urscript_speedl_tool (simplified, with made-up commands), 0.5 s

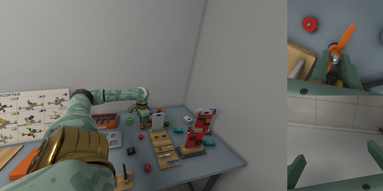R 439 365 -275, 0 100 0, -50 0 86, 110. L -9 439 487, 0 100 0, -44 1 90, 22. Base. Head 60 26. Camera 501, 0 44 90, 100 0 0

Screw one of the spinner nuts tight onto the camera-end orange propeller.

right: speedl(in_tool([0.000, 0.000, 0.000, 0.00, 0.00, 0.00]), a=5)
right: rq_move(0)
left: speedl(in_tool([0.000, -0.001, -0.001, -0.01, 0.00, -0.85]), a=5)
left: rq_move(246)
set_base([0.000, 0.000, 0.000])
set_head([0.00, 0.00])
